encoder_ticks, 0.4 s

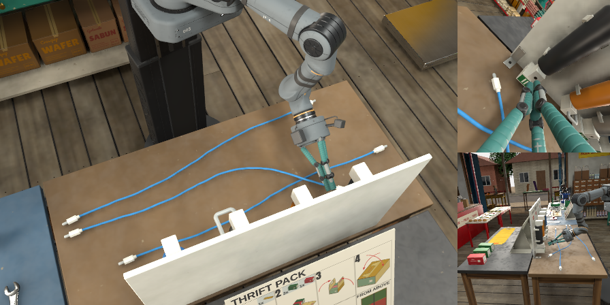R joints -32 11 89 110 58 -97 129, 687 129 88, 89 -15 -42, 42 -6 91, 2. Torso joints 916. Base. Camera 987 -415 1201, -42 28 -86, 53 85 1
1682,2168,3057,3296,2709,943,3512,2,916,0,0,2048

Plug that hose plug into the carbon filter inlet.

1650,2182,3074,3350,2758,863,3587,0,916,0,0,2048
